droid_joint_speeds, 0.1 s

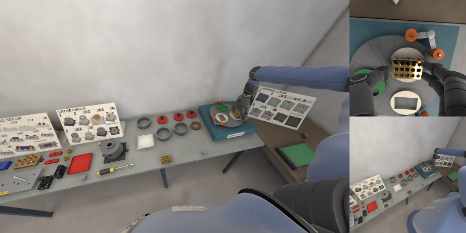R joints 99 66 -121 81 -67 6 -75, 731 -705 145, 0 0 -100, -100 0 0, 70, tips 0 -47 177, 15 45 178, -15 45 178. Torso joints 844. Base. Head -12 46. Camera 137 -28 856, 68 -14 -72, -21 -98 -1

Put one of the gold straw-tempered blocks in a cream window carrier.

[-0.04, -0.01, 0.00, -0.02, 0.04, 0.00, 0.00, 0.64, 0.000, 0.000, 0.000, 0.000, 0.000, 0.000, 0.000, 0.000, 0.000, -0.001, 0.000, 0.000, 0.00, 0.00, 0.00]
